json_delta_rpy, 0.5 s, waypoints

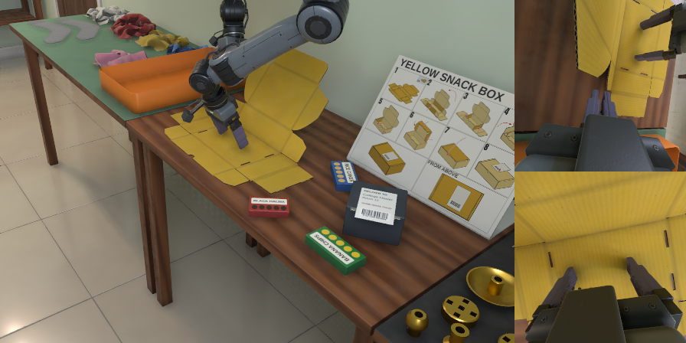R 156 15 19, 41 0 -91, 0 -100 0, 94. L 291 202 101, -21 -44 -87, -97 0 24, 9. Base. Camera -537 -1030 666, 51 68 -52, 81 -58 4

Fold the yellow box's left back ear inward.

{"right": {"position": {"x": 1.9, "y": -2.1, "z": -8.0}, "rotation": {"roll": 0.0, "pitch": 0.0, "yaw": -0.2}}, "left": {"position": {"x": -18.4, "y": -16.7, "z": -62.0}, "rotation": {"roll": -2.0, "pitch": -13.7, "yaw": 1.2}, "grip": 0.00}}
